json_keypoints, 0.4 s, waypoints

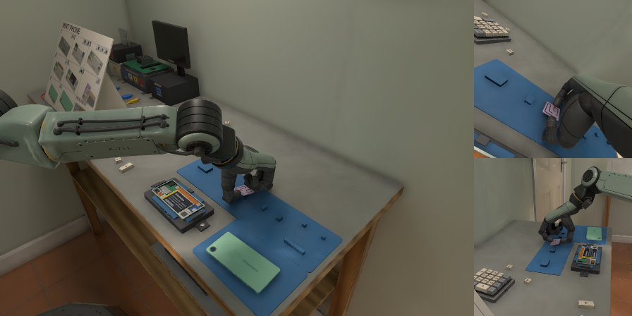R 476 -369 5, 2 3 -100, 98 -21 1, 14, tips 22 32 128, 23 78 130, 8 53 83, -13 49 74. Camera 40 -660 461, 67 48 -56, 58 -82 -2
{"arm": {"points": [473.9, -371.9, 125.3, 459.1, -364.9, 5.2, 492.8, -372.2, 5.5], "thumb": [22.2, 32.0, 128.1], "index": [23.2, 78.3, 130.5], "middle": [8.3, 52.7, 83.4], "ring": [-13.3, 48.6, 74.4]}}

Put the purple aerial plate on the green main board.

{"arm": {"points": [474.0, -372.0, 130.5, 460.8, -365.4, 10.4, 491.1, -372.0, 10.8], "thumb": [22.2, 33.6, 128.2], "index": [23.1, 76.3, 129.5], "middle": [8.3, 52.7, 86.0], "ring": [-13.4, 49.1, 76.4]}}
